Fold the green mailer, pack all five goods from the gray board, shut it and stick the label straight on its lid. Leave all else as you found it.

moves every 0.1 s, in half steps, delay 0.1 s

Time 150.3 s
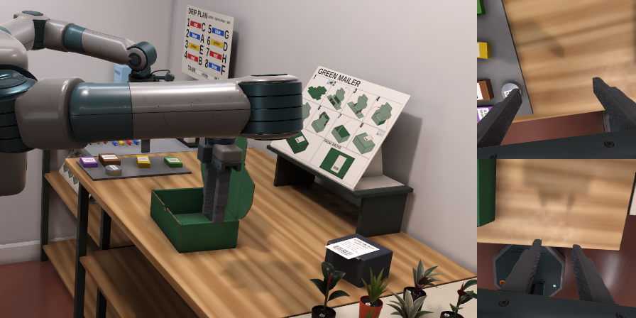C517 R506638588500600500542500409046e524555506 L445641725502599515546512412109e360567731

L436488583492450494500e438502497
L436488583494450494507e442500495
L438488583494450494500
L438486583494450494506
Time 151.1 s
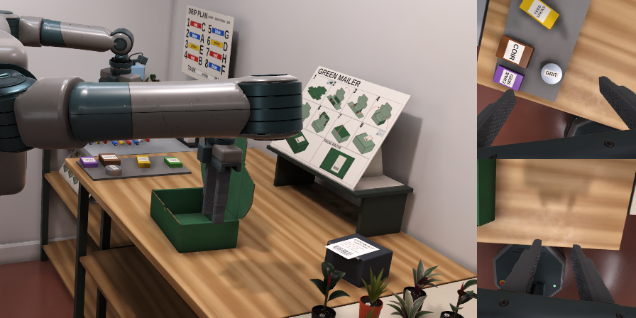C517 R506638588500600500542500409046e524555506 L426637752503600507585501448128e340568729

hold
L498496501502498499500
hold
L499496496
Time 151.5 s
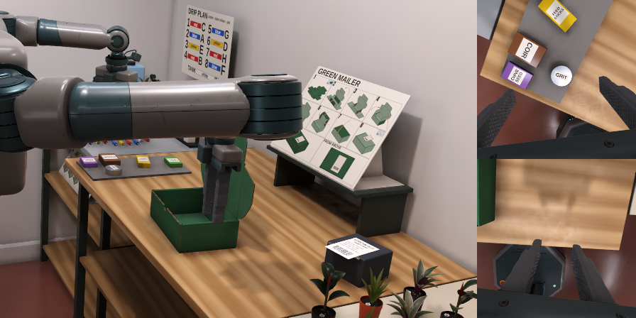C517 R506638588500600500542500409046e524555506 L423637756503600506589500455128e338569729

hold
hold
hold
L499496496
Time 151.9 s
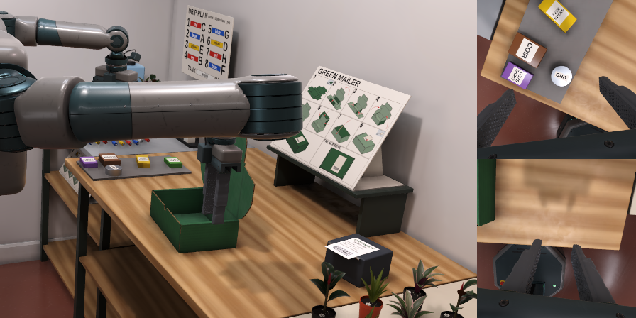C517 R506638588500600500542500409046e524555506 L422637756503600506590500455128e338569729

R499498496 L498494494
hold
hold
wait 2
L494518514501514497495
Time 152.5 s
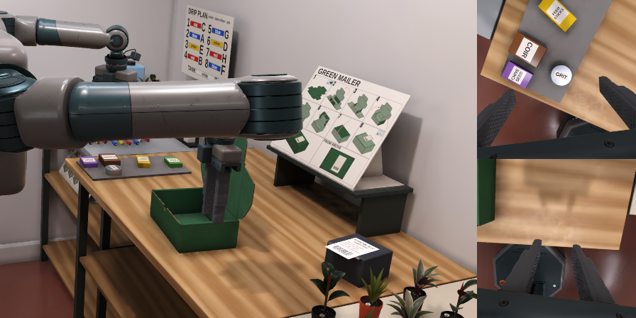C517 R506638588500600500542500409046e524555506 L422636756503600506589500455128e338569729

L489538533503528497490
L482556548505542496500
L481562552506546494494
L480564555506548494500
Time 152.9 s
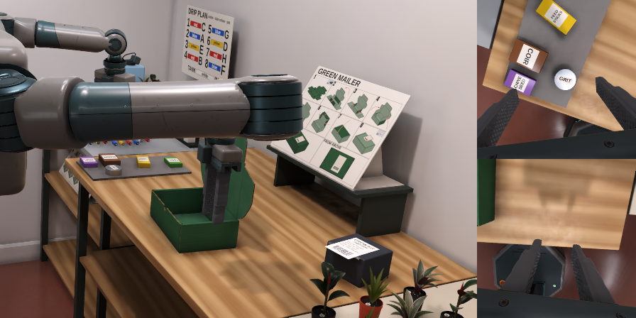C517 R506638588500600500542500409046e524555506 L421641760505600507584500446118e337570729

L481564552506548494495
L481564552506550494500
L481564552506550494495
L481564554506548494500
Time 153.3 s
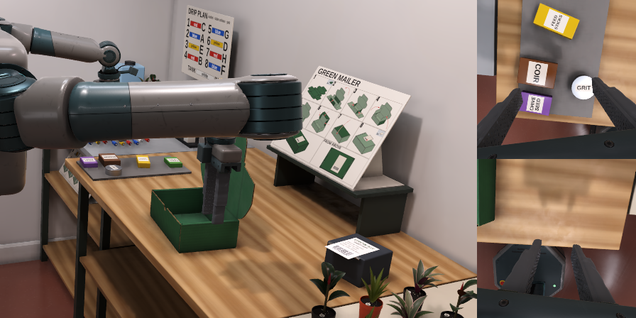C517 R506638588500600500542500409046e524555506 L418651768510599507567499425107e334573728

L483560552506546494500e507510502
L487542538507534496500
L491522519
hold
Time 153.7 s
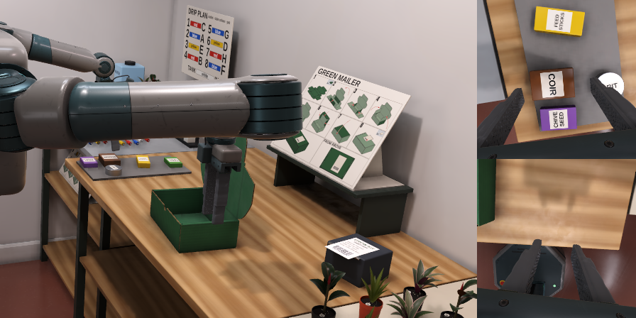C517 R506638588500600500542500409046e524555506 L416661777515599507546499411102e335575728

hold
hold
hold
L499528498500500500496
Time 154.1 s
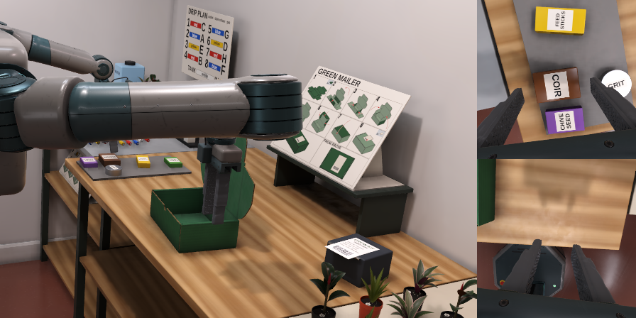C517 R506638588500600500542500409046e524555506 L415662778515598508543501410102e334575728

L499556498
L499574498
L501570497
L499548498
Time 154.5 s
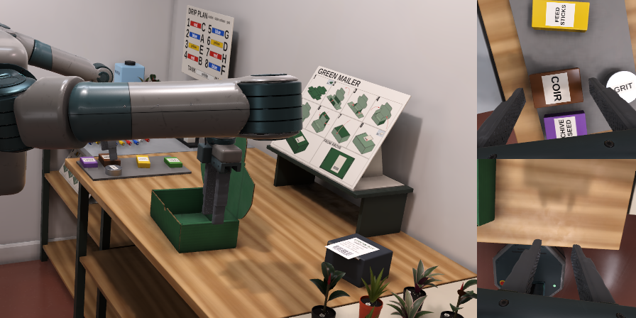C517 R506638588500600500542500409046e524555506 L416671778515599508543500410098e336577729

hold
hold
L499498498500500500475
hold
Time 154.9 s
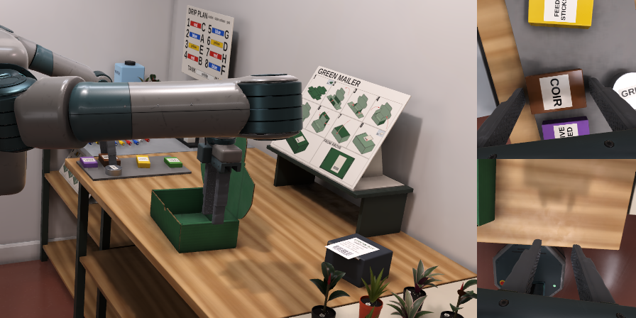C517 R506638588500600500542500409046e524555506 L415675778515599508543500410093e338579729

hold
hold
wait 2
L501454496
L505412490
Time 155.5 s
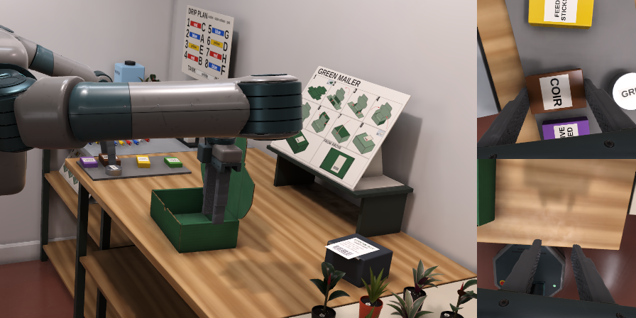C517 R506638588500600500542500409046e524555506 L415675778515599507543500410079e338579729

L522386470
L539392444
L559422416e512478505
L575450399e527484506
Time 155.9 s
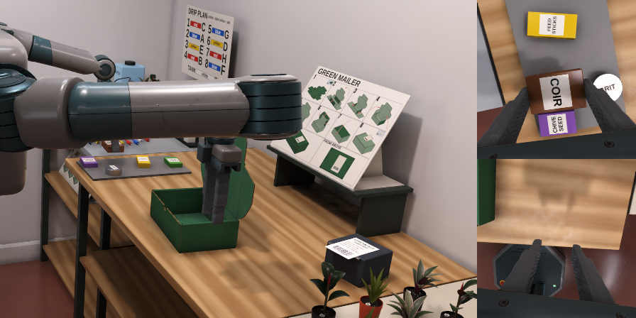C517 R506638588500600500542500409046e524555506 L419660773516598508543500410079e335576728

L583470390e541486510
L585478385e551490509
L585480383e557492509
L586482380e564492509
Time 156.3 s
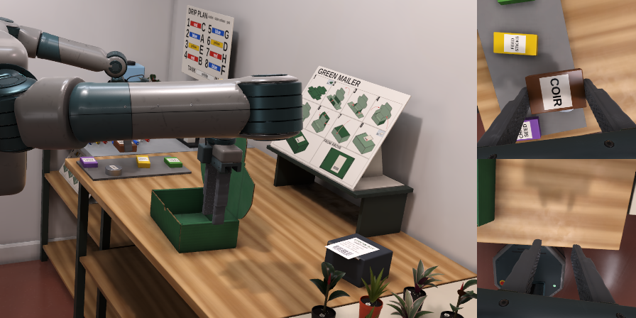C517 R506638588500600500542500409046e524555506 L432655757515599508543501410079e339573729

L586482380
L586482382
L586482382
L586482382499502498500
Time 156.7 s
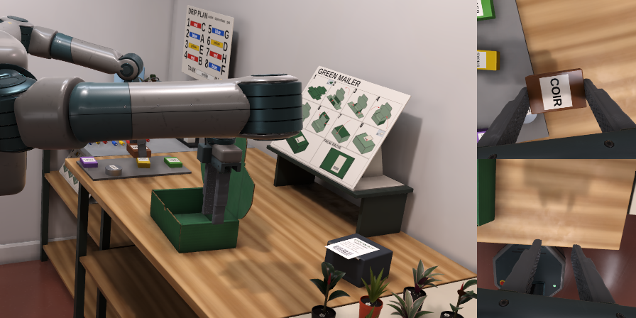C517 R506638588500600500542500409046e524555506 L446653739515599508543501410079e350572731

Re501502502 L586482380e601490500
L586484380e606488496
L583486379e615490491
L583490379e615492487
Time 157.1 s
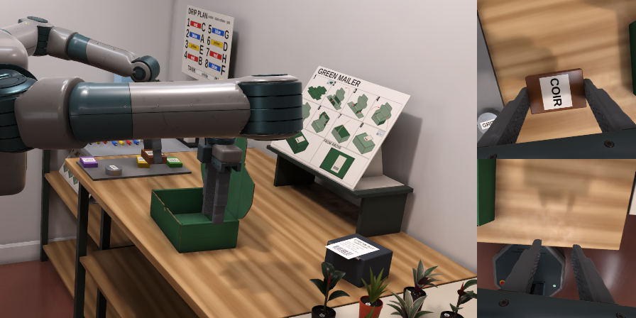C517 R506638588500600500542500409046e524555506 L459650721516598508542500409079e364571731

L581496378
L578500377
L576504375
L575506373e625502463
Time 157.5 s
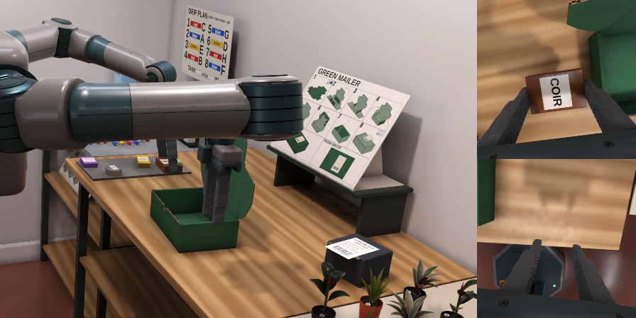C517 R506638588500600500542500409046e524555506 L472650702516598508542500409079e381570729

Re499494504 L573510374
L573510374
L573510374
L569512380
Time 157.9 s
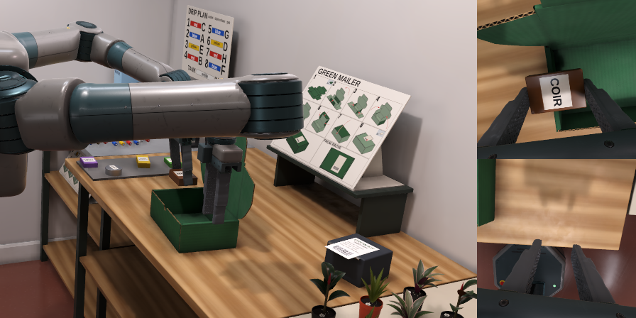C517 R506638587500600500542500409046e523554506 L484652682516598508542500409079e400569723

L549508411
L528502449
hold
hold
